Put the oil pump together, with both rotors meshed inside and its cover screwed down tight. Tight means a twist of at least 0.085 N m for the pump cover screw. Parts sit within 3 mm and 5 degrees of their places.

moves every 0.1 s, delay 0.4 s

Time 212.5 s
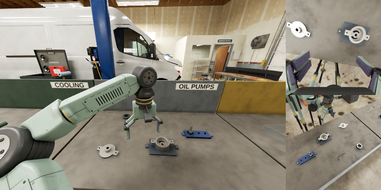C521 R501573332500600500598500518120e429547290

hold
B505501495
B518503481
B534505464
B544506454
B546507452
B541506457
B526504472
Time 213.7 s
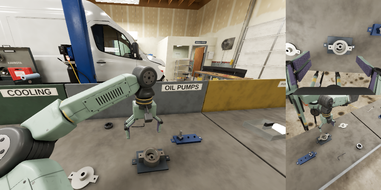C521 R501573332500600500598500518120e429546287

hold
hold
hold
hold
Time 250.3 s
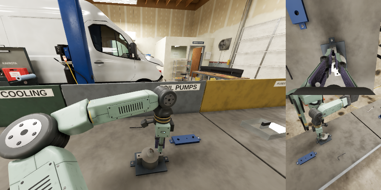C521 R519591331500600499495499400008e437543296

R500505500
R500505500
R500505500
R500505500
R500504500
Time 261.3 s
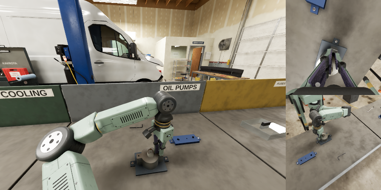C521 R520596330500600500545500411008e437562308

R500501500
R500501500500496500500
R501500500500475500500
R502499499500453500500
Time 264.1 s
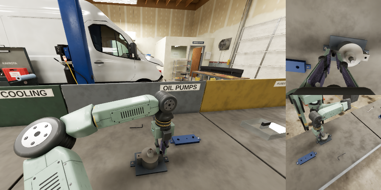C521 R520596332500600500407500464015e437549300

hold
hold
hold
hold
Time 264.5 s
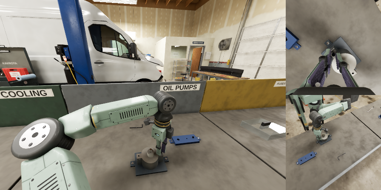C521 R520596332500600500445500417010e436549300

hold
R501500501500524500500e501515510
R502500502500548500500
R502500502500556500500e503520514
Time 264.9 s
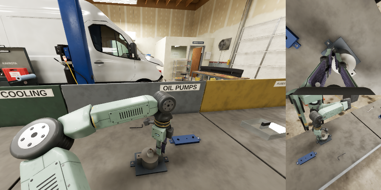C521 R520596332500600500445500416008e436549300

R502500501500557500500e503511508
R502500501500558500500e502502503
R502500500500558500500e502500502
R502500499500557500500e501499501
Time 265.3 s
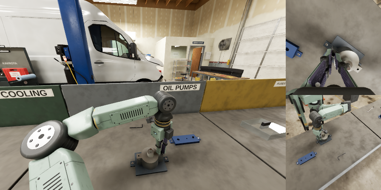C521 R520596332500600499419500441008e437554304

R502500499500559499500e501501501
R502500499500559499500e501501501
R502500498500559500500e500499500
R501500498500557500500e500500500
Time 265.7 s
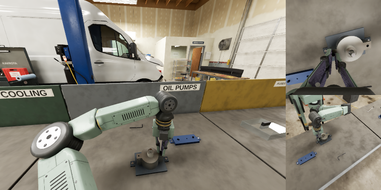C521 R521596332500600500402500522008e438557306

R500500498500558500500e500503501
R500500498500559500500e499500499
R499500498500558500500e498496497
R499500498500557500500e498500499
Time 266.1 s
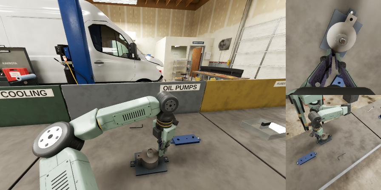C521 R522596332500600500455500589008e438557306

R498500498500558500500e498500498
R498500499500558500500e499501499
R498500499500559500500e499503500
R498500500500558500500e499500499
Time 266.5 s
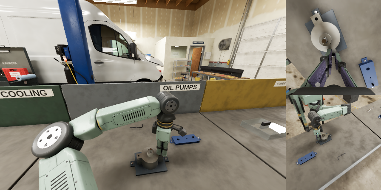C521 R522596331500600500539500592008e438557306

R497500500500558500500e498497496
R498500501500558500500e499500499
R498500501500559500500e499500499
R498500502500557500500
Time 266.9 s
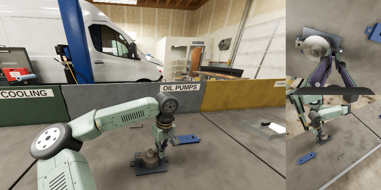C521 R521597330500600500596500529008e437558306

R498500502500553500500e502520510
R499500501500534500500
hold
hold
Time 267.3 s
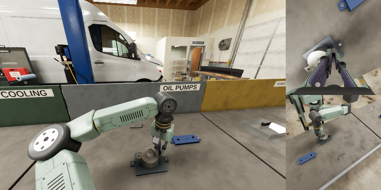C521 R520597330500600500583499445008e436558305

hold
R500500500501500500510
R500500500501500500507
R500500500500500500500
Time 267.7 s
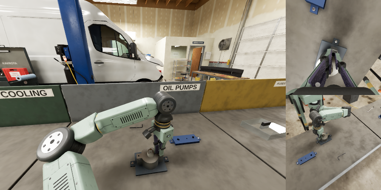C521 R520596330500600499545499411008e437563308

hold
R501500500500487500500
R502499500500463500500
R502499499500446500500
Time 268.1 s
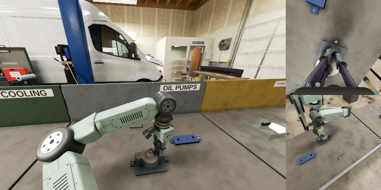C521 R520596330500600500545500411014e437563308

R501500499500441500500e499468483
R502500500500441500500
R502499501500441500500e501483491
R501500500500441500500e501496498
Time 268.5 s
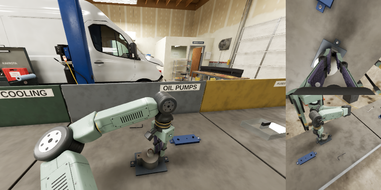C521 R520596330500600500566500425015e437560306

R501500501500440499500e500502501
R501500501500440500500e500500501
R501500501500441500500e501501502
R501500501500441500500e501501501
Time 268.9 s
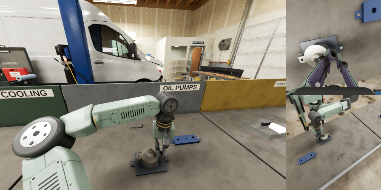C521 R521596330499600500600501504015e437548300

R501500501500440500500e501503502
R501500501500441500500e500501501
R500500502500441500500e500501501
R499500502500440500500e500502501
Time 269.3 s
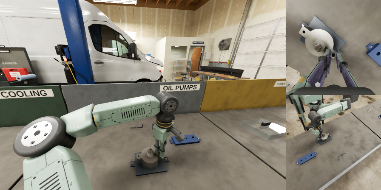C521 R521596331500600500559500581015e437548301

R499500501500440500500e500499499
R499500501500440500500e500499499
R499500501500440500500e499501500
R499500501500441500500e500499499
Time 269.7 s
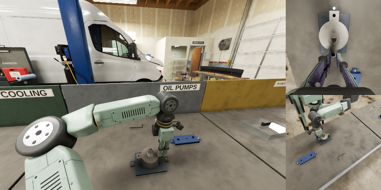C521 R521596331500600500475500597015e437549301

R498500500500442501500e500498498
R498500499500441501500e499502500
R498500500500441500500e498501499
R498500500500443500500e498499498
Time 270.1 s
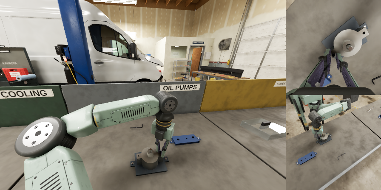C521 R521596332500600500408501540015e437549301

R498500500500451500500e499499498
R499501500500466500485e499505502
R499500500500484500500
R500500500
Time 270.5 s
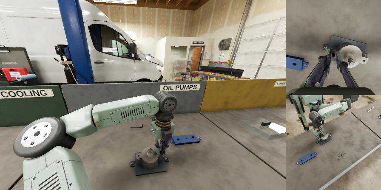C521 R520596332500600500411500454015e437549300

hold
hold
hold
hold
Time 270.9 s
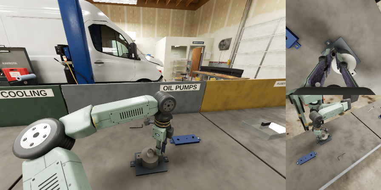C521 R520596332500600500446500416011e436550300

hold
hold
hold
R501500501500524500500
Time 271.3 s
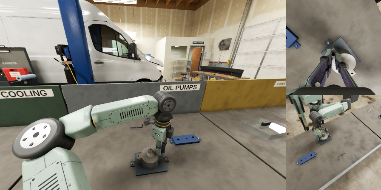C521 R520596332500600500446500416008e436550300

R502500501500548500500e502527517
R502500501500556500500e502519512
R503500501500558499500e502511507
R503500500500559499500e501502502
R503500500500559500500e500498500
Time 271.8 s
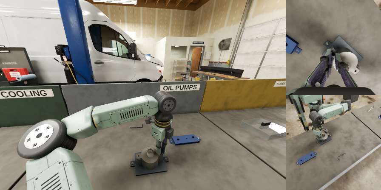C521 R520596332500600500427500432008e436551302

R502501499500557500500e502502503
R502501499500558500500e501501502
R502501498500557500500e501498500
R501500498500559500500e501501501
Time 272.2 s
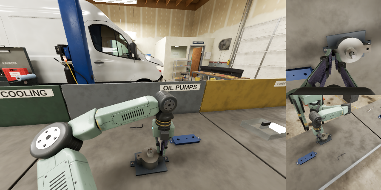C521 R521596332500600500401500512008e437557305

R501501498499558500500e500501500
R500501498499558500500e500501500
R500501498500558500500e499501500
R499501498500558500500e499501500
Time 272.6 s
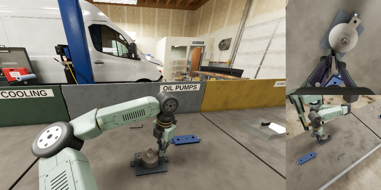C521 R522597332500600500445500584008e438557306

R499501498500558500500e499503500
R498501498500558500500e498501498
R498501499500557500500e497497496
R497501499500559500500e498499498
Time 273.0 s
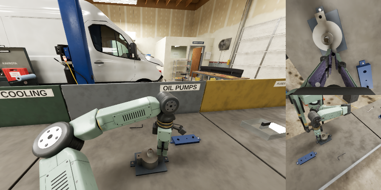C521 R522597331500600500529500596008e438557306

R497501500500558500500e498502499
R497501501500557500500e498498497
R498501501500558500500e499497497
R498501502500558500500e499502500
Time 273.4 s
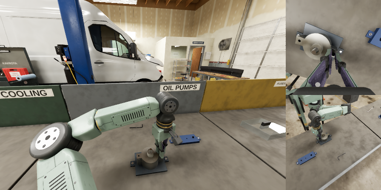C521 R521596330500600500592500539008e437557306

R498501502500558500500
R499501502501554500500
R499501502501535500500e503515508
hold
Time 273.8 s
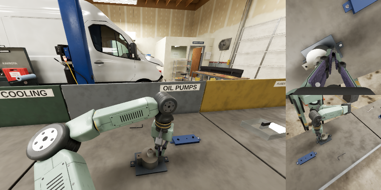C521 R520596330500600500589500455008e436557305

hold
R500501500500500500500
R500501500500500500510
R500501500500500500507
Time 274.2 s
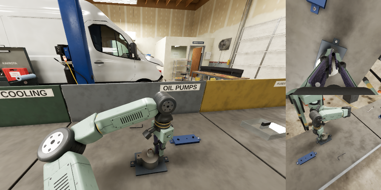C521 R520596330500600500545500411008e437564308

hold
hold
R501499500500495500500
R502499500500475500500
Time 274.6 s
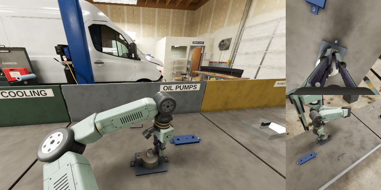C521 R520596330500600500545500411012e437564308

R502499500500453500500
R502499500500443500500e498470485
R502500500500442500500
R502500500500441500500
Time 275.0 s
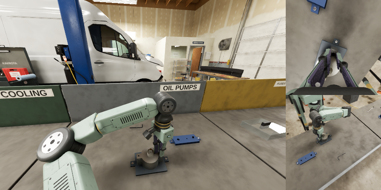C521 R520597330500600500552500414015e437563308

R501500500500441500500e501485491
R501499500500439499500e500500499
R501500501500440499500e500504502
R501500501500440500500e501498500
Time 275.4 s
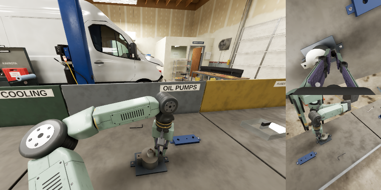C521 R521597330500600500598500481015e437552302

R501500501500441500500e501499501
R501500501500440500500e501504504
R500500502500441500500e501504503
R500500502500441500500e501499500
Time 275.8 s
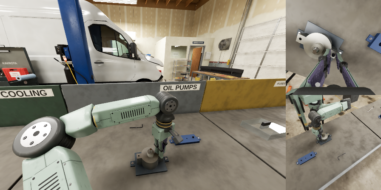C521 R521596331500600500576500565015e437548300

R500500501500441500500e500499499
R500500501500441500500e500502501
R499500501500441500500e500500500
R499500501500441500500e500497498
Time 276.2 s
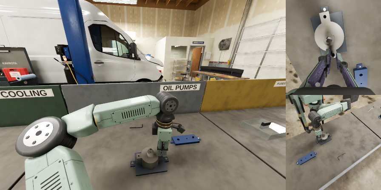C521 R521596331500600500496500600015e437549301

R499500500500441500500e499500499
R498500500500442500500e499501499
R498500500500440500500e500498498
R498500500500440500500e499500499
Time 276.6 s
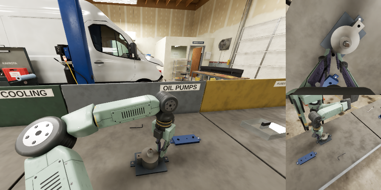C521 R521596332500600500419500559015e437549301

R498500500500442500500e499502500
R498500500500447500500e499500499
R498500500500456500485e499499498
R499500500500475500500
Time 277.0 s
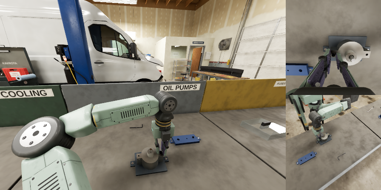C521 R521596332500600500403500475015e437548300

hold
R500500500
R500500500500500500500
hold
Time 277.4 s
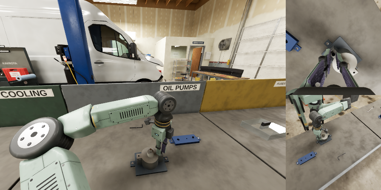C521 R520596332500600500443500418012e436548300

hold
hold
R501500501500524500500e501515510
R502500502500549500500
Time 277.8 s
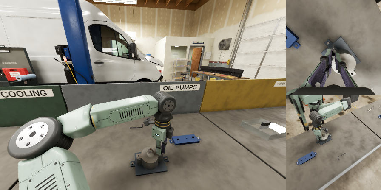C521 R520596332500600500446500416008e436548299

R502500502500557500500
R502500501500557500500e502513509
R503500501500558500500e502503504
R503500500500557500500e502502503
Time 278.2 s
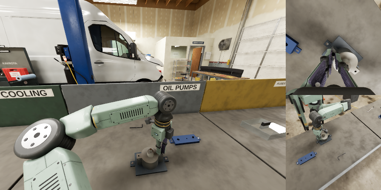C521 R520596332500600500427500432008e436550301

R502500499500558500500e501498500
R502500499500558499500e501501501
R502500499500557500500e501502502
R502500498500558500500e501498500
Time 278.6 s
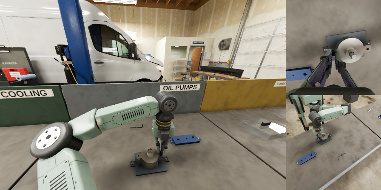C521 R521596332500600500401500512008e437557306

R501500498500559500500e500502501
R500500498499558500500e500502501
R500500498499558500500e499497498
R499500498500559500500e499502500
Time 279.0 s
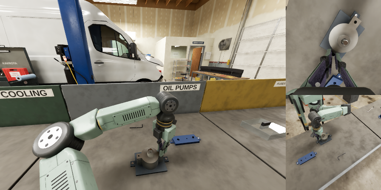C521 R522596332500600500445500584008e438557306

R499500498500558500500e499502500
R499500498500557500500e499499498
R498500499500557500500e498500498
R498500499500559500500e498500498
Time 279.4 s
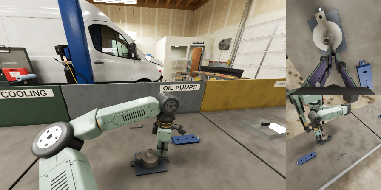C521 R522597331500600500529500596008e438557306

R498500500500558500500e498497497
R498500500500558500500e498499498
R498500501500558500500e498501499
R498500501500558500500e499502500
